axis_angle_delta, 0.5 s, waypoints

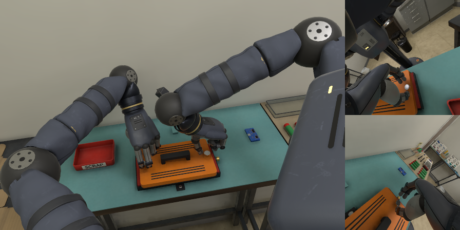R 448 -43 65, 0 0 -100, 7 -100 0, 28, tips 15 25 125, 23 68 125, 6 69 126, -10 40 66, -22 39 60. L 489 139 65, 0 0 -100, 100 4 0, 28, tips 15 -26 124, 23 -68 125, 6 -69 126, -10 -40 66, -22 -39 60. Base. Camera 19 194 608, 72 -24 -65, -36 -93 -6

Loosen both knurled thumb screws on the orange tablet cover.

right position: -0.1 0.0 -2.3; rotation: 0.74 -0.52 0.44 0.5; thumb: 0.0 0.0 0.0; index: 0.0 0.0 0.0; middle: 0.0 0.0 0.0; ring: 0.0 0.0 0.0; little: 0.0 0.0 -0.1
left position: -0.1 -0.1 -2.2; rotation: 0.16 -0.44 0.88 0.2; gripper: 2.8; thumb: 0.0 0.0 0.0; index: 0.0 0.0 0.0; middle: 0.0 0.0 0.0; ring: 0.0 0.0 0.0; little: 0.0 0.0 0.0
base: 0.0 0.0 0.0
